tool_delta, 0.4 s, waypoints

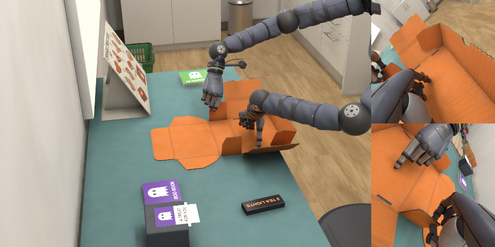R 61 902 1664, -26 96 -2, 5 -1 -100, 0, tips 17 38 106, 19 52 108, 7 44 65, -9 41 58, -21 40 53. L 208 939 1534, -1 100 0, 13 1 -99, 73, tips 15 14 122, 16 -105 124, 6 -44 74, -10 -41 66, -22 -39 60. Base. Camera 952, -2 50 87, 100 4 0

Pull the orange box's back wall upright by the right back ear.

R508497490501501500501t503520486i505480484m500501498r499501499l500501499 L501504514498501500485t498493502i501514503m501500500r500500500l500500500 B500500500
